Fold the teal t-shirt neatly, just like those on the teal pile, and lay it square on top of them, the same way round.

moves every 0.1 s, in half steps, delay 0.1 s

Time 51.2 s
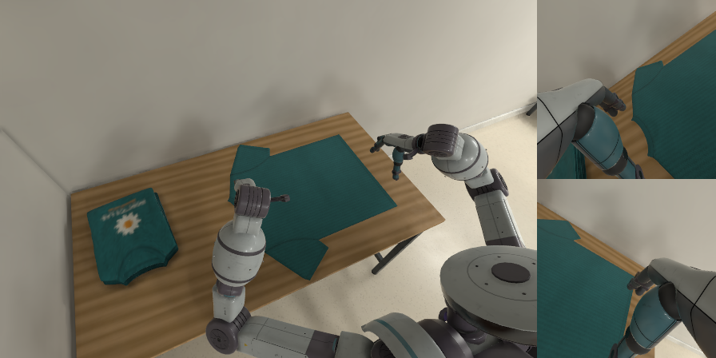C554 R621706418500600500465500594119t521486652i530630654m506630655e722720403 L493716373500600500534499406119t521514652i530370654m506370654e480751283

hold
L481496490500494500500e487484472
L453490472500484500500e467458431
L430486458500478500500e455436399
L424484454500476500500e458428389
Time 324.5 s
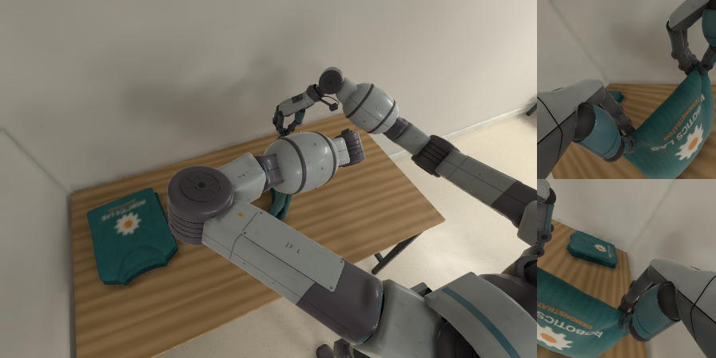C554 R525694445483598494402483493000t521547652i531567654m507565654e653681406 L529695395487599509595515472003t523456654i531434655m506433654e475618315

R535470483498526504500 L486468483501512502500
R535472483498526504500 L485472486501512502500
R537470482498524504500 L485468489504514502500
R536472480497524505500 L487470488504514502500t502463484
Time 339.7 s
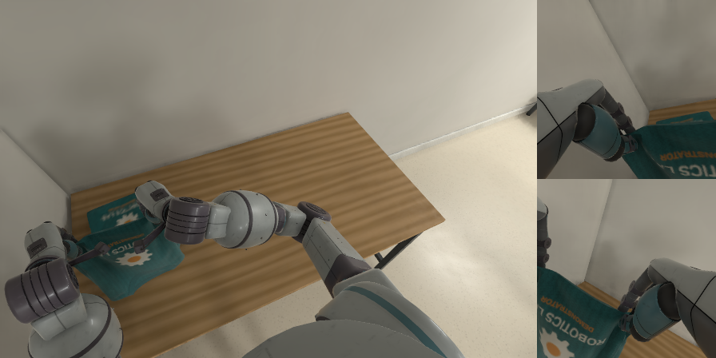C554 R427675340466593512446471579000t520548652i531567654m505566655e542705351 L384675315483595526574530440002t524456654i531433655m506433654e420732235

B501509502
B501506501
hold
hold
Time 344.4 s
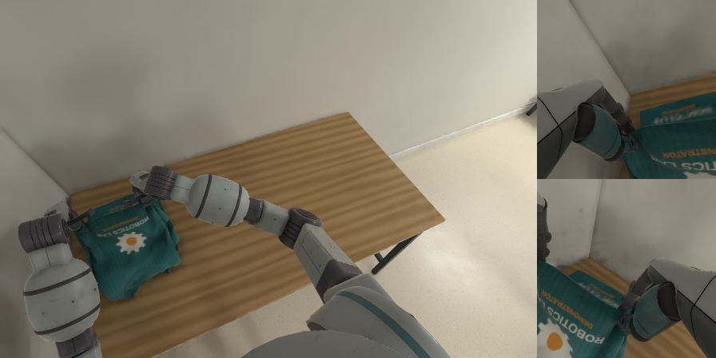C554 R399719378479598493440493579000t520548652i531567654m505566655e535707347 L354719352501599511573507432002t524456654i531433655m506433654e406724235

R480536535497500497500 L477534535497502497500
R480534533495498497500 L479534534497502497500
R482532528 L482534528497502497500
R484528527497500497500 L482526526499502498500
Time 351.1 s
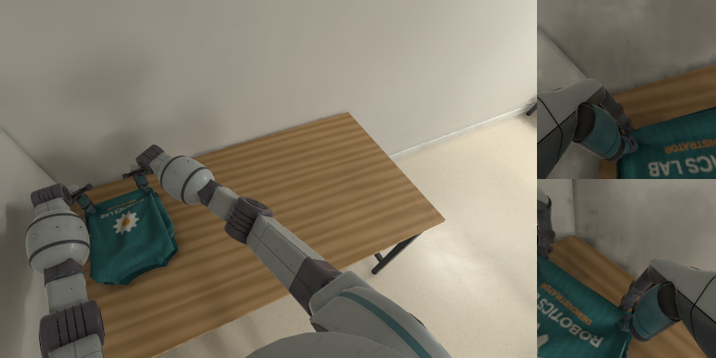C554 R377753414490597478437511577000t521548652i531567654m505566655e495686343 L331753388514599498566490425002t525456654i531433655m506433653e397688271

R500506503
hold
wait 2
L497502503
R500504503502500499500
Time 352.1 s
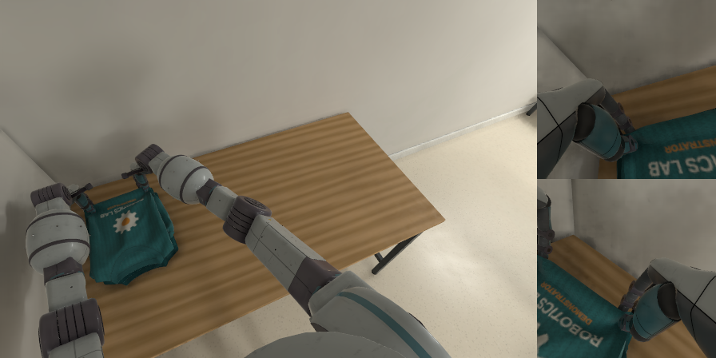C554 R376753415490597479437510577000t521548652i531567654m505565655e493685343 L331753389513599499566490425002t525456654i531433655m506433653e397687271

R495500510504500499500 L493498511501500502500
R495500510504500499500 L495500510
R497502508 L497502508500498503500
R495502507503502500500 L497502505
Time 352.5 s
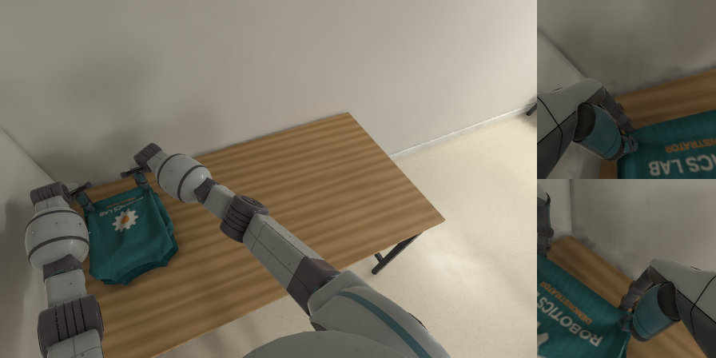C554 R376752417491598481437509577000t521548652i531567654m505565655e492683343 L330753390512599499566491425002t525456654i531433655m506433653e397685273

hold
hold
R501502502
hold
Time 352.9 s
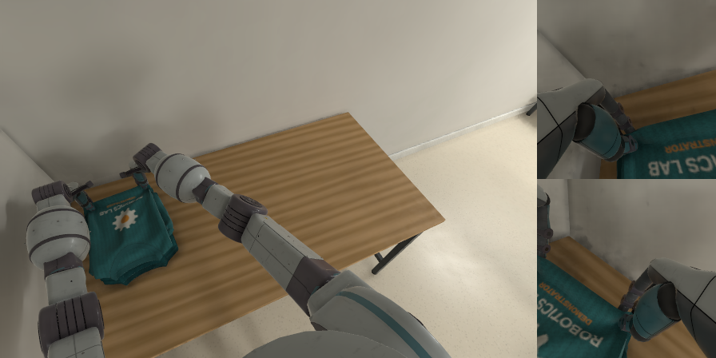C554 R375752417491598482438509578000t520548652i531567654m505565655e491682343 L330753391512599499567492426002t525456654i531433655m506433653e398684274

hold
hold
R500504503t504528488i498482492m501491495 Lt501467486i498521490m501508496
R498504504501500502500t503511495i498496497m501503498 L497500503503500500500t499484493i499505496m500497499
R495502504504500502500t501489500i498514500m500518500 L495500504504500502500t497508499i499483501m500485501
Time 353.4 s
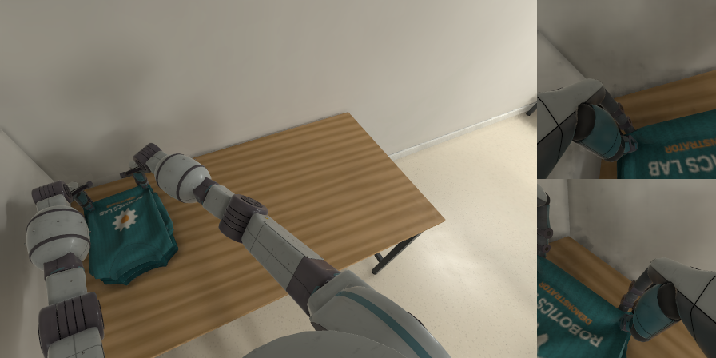C554 R375752417491598482438508578000t521548652i531567654m505566655e491683343 L330753391512599499567492426002t525456654i531433655m506433653e398684274

R495500504505500503500t501479501i499522500m500523500 L495500504504500505500t497518500i499479500m500483501
R495500504507500505500t500476502i499521500m500521500 L498500504504500505500t497521500i499479499m500481500
R498500504t500479501i500513500m500510500 L498500504505500503500i500488499m500488500
R497500503505500503500t500486500i500503500m500502500 L498498504505500503500t500505500i500496500m500494500
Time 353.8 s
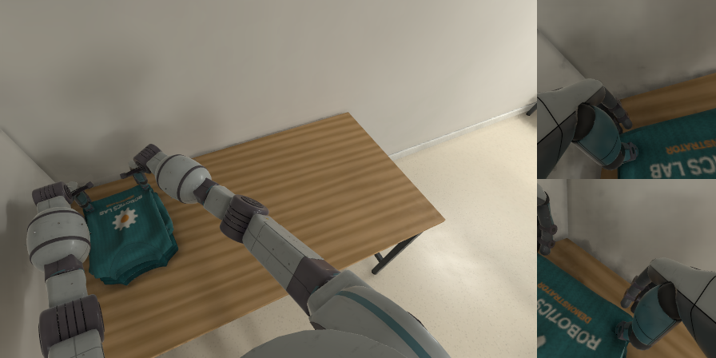C554 R374752418489598485438505578027t522536652i530583654m505584654e492684343 L329753392510600502567495426027t522465653i530417655m506419654e398686272

R495496504505502503500 L497498505505500503500
R497500503505502503500t500496500 L498500504504500505500t500498500i500502500m500501500
R495500504504500505500t500499500 L498502504504500505500
R495500504504500505500t500502500 L498500504504500505500t500499500
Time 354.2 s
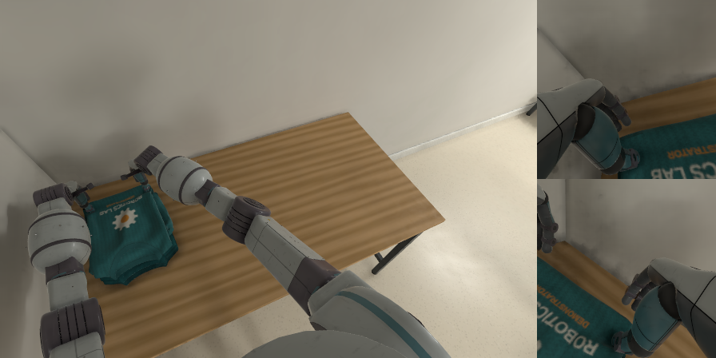C554 R374752419487598488438501579050t522519653i530590654m506589654e493685343 L328752393507600505567499426044t521475653i530410655m506410654e398688271

R495500504505502503500t500504500 L495500504505500503500
R495500504505502503500t500505500 L495500504505500503500
R498500504505500503500t500505500 L495500504505498503500
R498500504505500503500t500505501 L497498505504498505500
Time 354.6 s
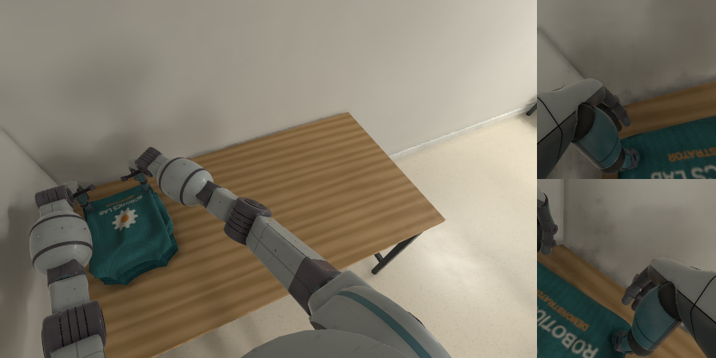C554 R373752420484598492439496579047t522522653i530589654m506589654e494687343 L327752394504600509567504426042t521474653i530411654m506411654e398690270

R498500504505500503500t500505501 L498500504504500505500
R497500503504500505500 L500500503
R498500504t499503500 L498502501504500502500
R500502503501502502500
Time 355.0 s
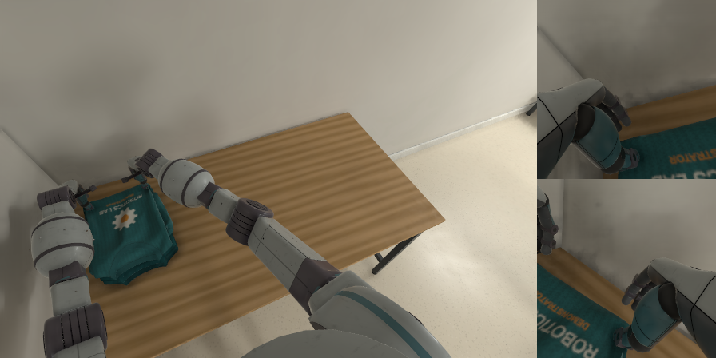C554 R372751421482598496439492579043t522526654i530589654m506589654e496688343 L327752395502599511567507426042t521474653i530411654m506411654e398691269

hold
R500502500
hold
Rt500501499
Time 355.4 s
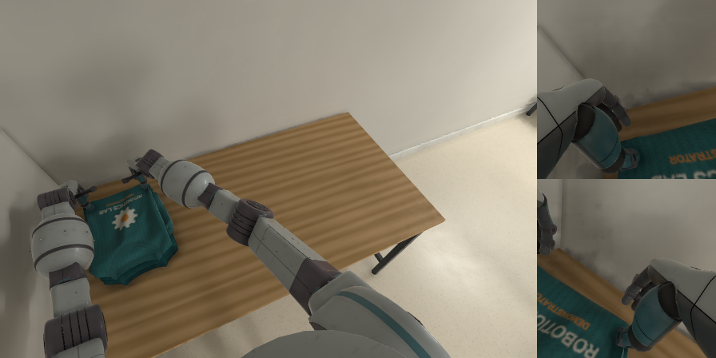C554 R372751422481598496440491579042t521527654i530589654m506589654e496688343 L326752395501599513567509426042t521474653i530411654m506411654e398692269

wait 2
R500492500 L500492500
R502484499 L502484499
R505470496e517496514 L502470496
R507464489t500499500 L505464490
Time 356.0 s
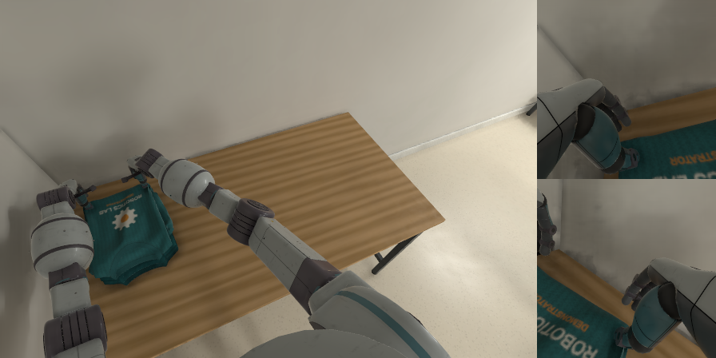C554 R372750422481598496440491579041t521528653i530589654m506589654e497688343 L326750395501599513567509426042t521473653i530411654m506411654e398692268

R511452482 L508452482
R520450475 L516448473
R528448465 L523448462
R533448459 L525444455
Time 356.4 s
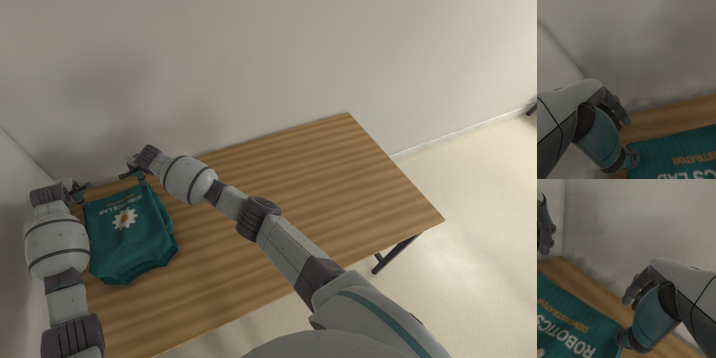C554 R375741418481598497440491579042t521527653i530589654m506589654e503690346 L328741392501599513567509426042t521473653i530411654m506411654e397696263

R536450453 L528450450497500497500
R539454451495500497500 L530452446495500497500
R542460448493500495500 L533458443493500495500
R541462446493500495500e544510512 L532462441493500495500
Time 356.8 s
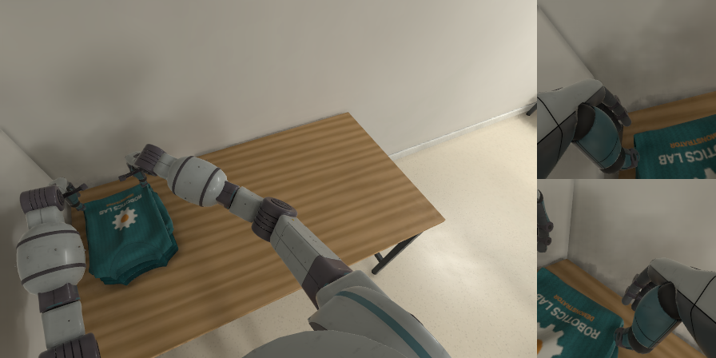C554 R382730409481598496440491580042t521527653i530589654m506589654e515695349 L334730382501599512567508426042t521473653i530411654m506411654e395703253

R543468445493500495500 L533468440495502494500e487520454
R544470444493500495500 L535468439495502494500
R544472441493500495500 L535472436495500494500
R544476441493502495500 L536474435493500495500
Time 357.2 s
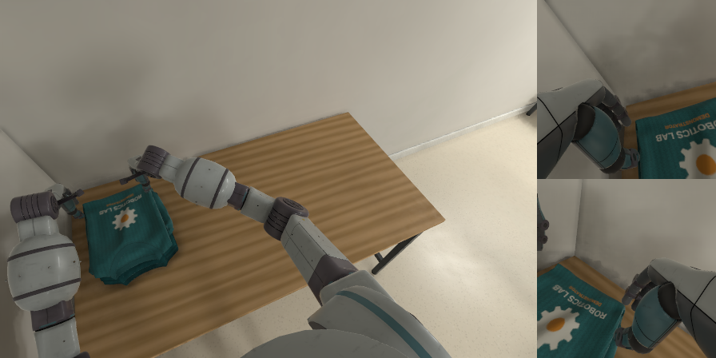C554 R391723398483598493440495580042t521527653i530589654m506589654e524698351 L341723369504600509567504426042t521473653i530411654m506411654e393709243

R544478441493502495500 L538478436492502494500
R546480440493500495500 L535478436
R545482438493500495500 L535482436495500494500
R546484440495500494500e531506502 L538484433492500494500
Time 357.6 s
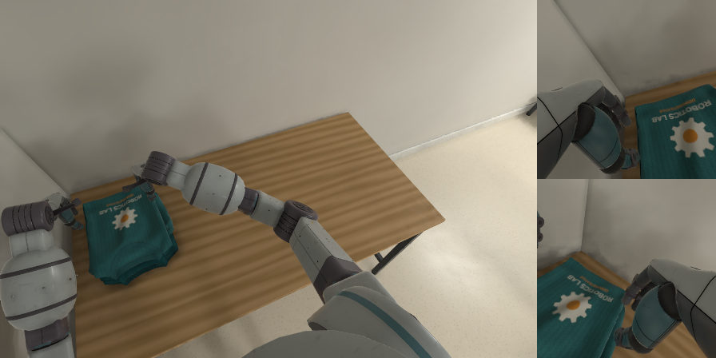C554 R400718386485598490441499581042t521527653i530589654m506589654e532702350 L348718356506600506567501426042t521473653i530411654m506411654e392713234

R545486438493500495500e531506502 L538484433492500494500
R543486440493500495500 L535486433493500495500
R543492442493502495500 L533492437495500494500
R538494446495502494500 L530492443495502494500
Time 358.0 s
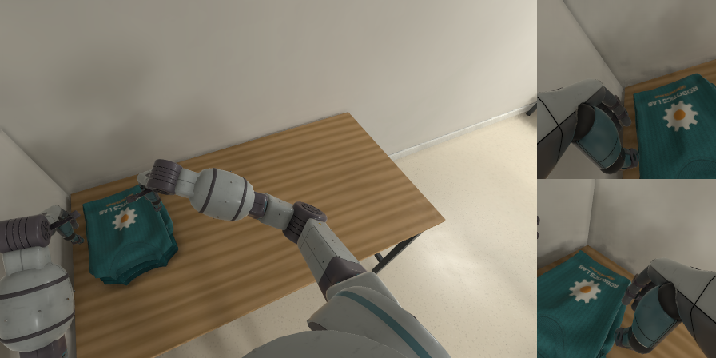C554 R410715373487598487442503581042t521527653i530589654m506589654e539704350 L356715342509600503567496426042t521473653i530411654m506411654e392717226

R532494454495500494500 L527494451
R526498462 L522496461495500497500
R519498473496500498500 L515500471
R513500481496500498500 L510500481
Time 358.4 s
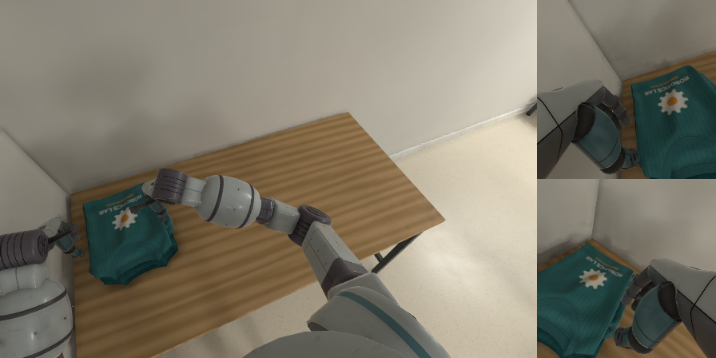C554 R417714363490598485442507581042t521527653i530589654m506589654e543706349 L361713331511599500567493426042t521473653i530411654m506411654e392720218

R508498491 L505500490
hold
L500500500499500498500
hold
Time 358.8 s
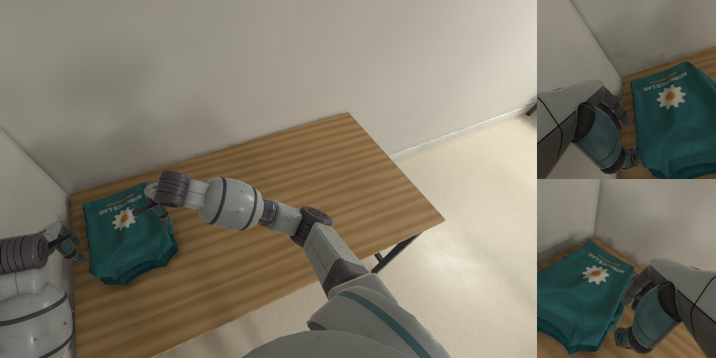C554 R419713361490598483443508581042t521527653i530589654m506589654e544707348 L363713329512599499567492426042t521473653i530411654m506411654e393720217

hold
R504502502503500500500
R512502505505498503500
R522504507508496506500
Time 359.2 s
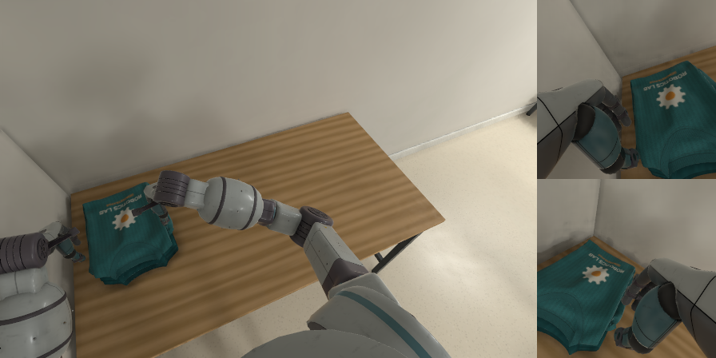C554 R419713361490598484442508581042t521527653i530589654m506589654e544707348 L363713329512599499567491426042t521473653i530411654m506411654e393720217

R532506512509494508500
R538512517513492510500
R544516520518492511500e582504498
R545524522519492513500
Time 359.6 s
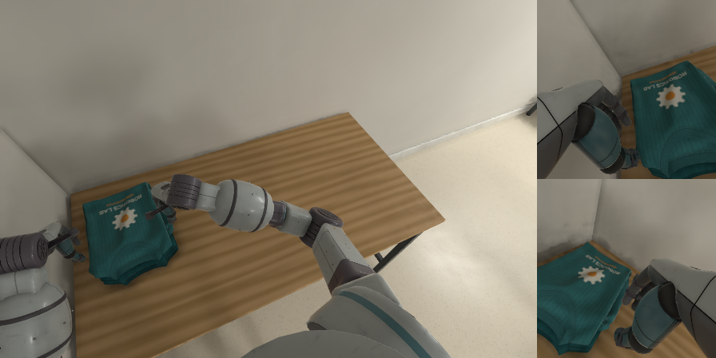C554 R424715364486599491439499579042t521527653i530589654m506589654e554708348 L363713329512599499567491426042t521473653i530411654m506411654e393720217

R544528523519490513500
R538536520517490514500
R535540520517490514500
R530546519517490514500
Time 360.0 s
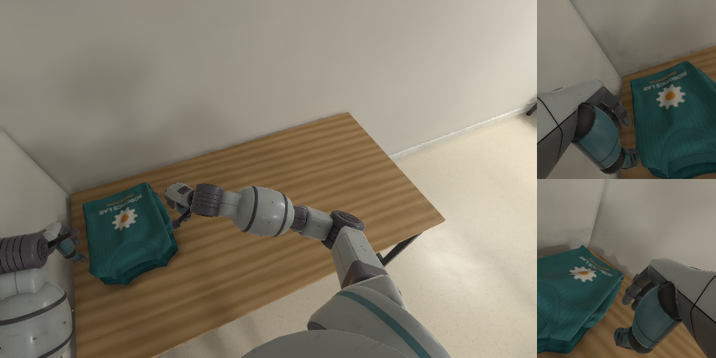C554 R433720369478597503435483574042t521527653i530589654m506589654e572709345 L363713329512599499567491426042t521473653i530411654m506411654e393720217

R524548519520490514500
R520552517520492514500
R516554515519492513500
R512556514517490514500
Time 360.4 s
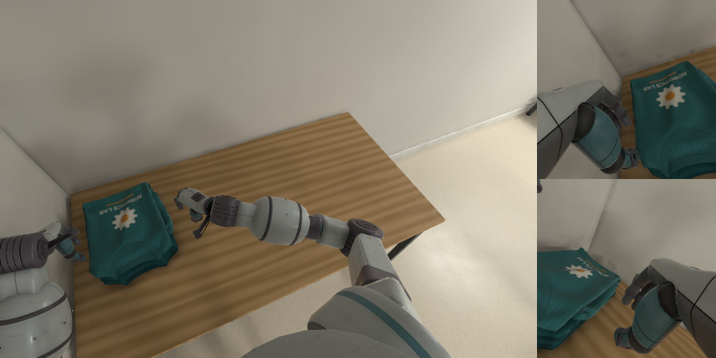C554 R437729373468594514432467566042t521527653i530589654m506589654e586712339 L363713329512599499567491426042t521473653i530411654m506411654e393720217

R508556512517490514500
R508558512520490514500e533520461
R503558510520490514500e526524459
R502558509519492513500e518530456
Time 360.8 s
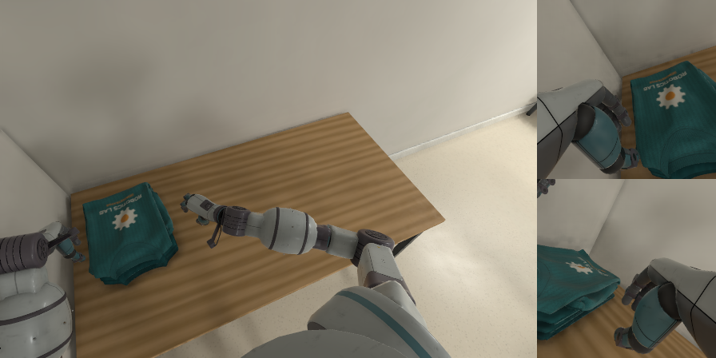C554 R439740376458588523432453556042t521527653i530589654m506589654e594716332 L363713329512599499567491426042t521473653i530411654m506411654e393720217

R499556508517492514500
R498548507516492513500
R497540505513494510500
R498528504509496508500
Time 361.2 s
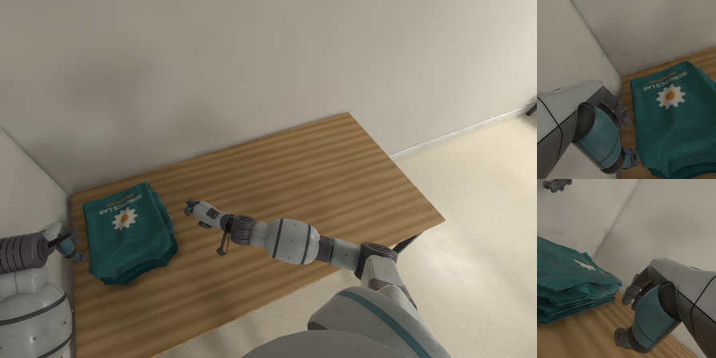C554 R439751378449580531434440545042t521527653i530589654m506589654e596722323 L363713329512599499567491426042t521473653i530411654m506411654e393720217

R498520501507498505500
R498510501504498502500
hold
R500500503
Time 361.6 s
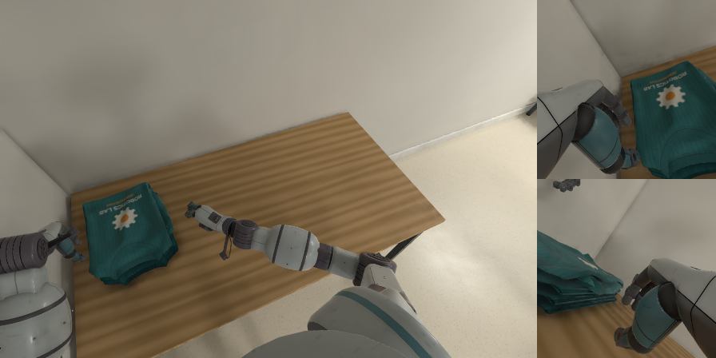C554 R438755379446577534435436540042t521527653i530589654m506589654e595726318 L363713329512599499567491426042t521473653i530411654m506411654e393720217

hold
hold
hold
R499498493500502500500t500502500i500497500m500497500
R499498483501506502500i500499500m500499500
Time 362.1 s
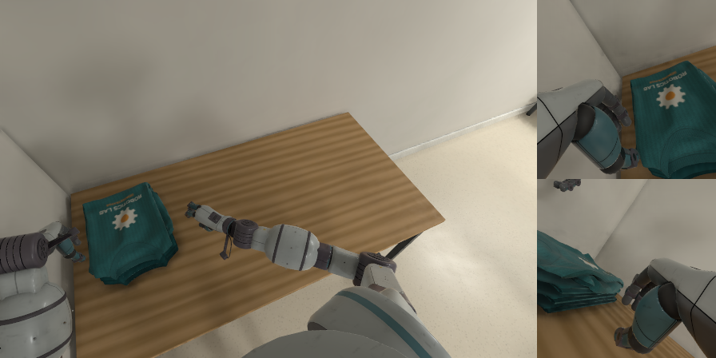C554 R438755379446577534435436540042t521527653i530589654m506589654e595726318 L363713329512599499567491426042t521473653i530411654m506411654e393720217

R497498469503508503500t501513498i500492499m500496499
R496500459503512503500t500501500i500499500m500498500
R492496457503514503500t500503500i500498500
R491498455503514503500t501510498i500492499m500495499
